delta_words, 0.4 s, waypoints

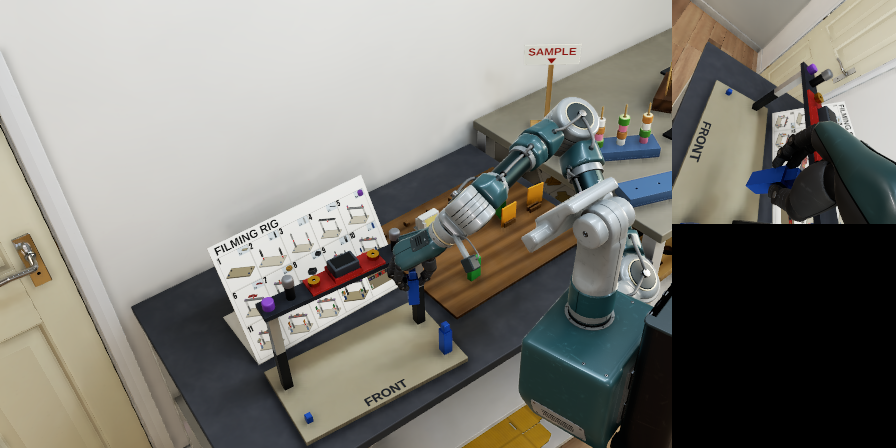R 41 1063 1073, -5 97 22, -99 -3 -10, 16, tips 15 30 124, 24 62 125, 5 61 125, -10 43 56, -22 42 51. Base. Camera 2085, -7 64 77, 99 11 0

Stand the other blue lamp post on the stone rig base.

R left 82 down 46 near 57 ccw 8 close 15t502524491i497487496m500487494r500500500l501499501 B501500500
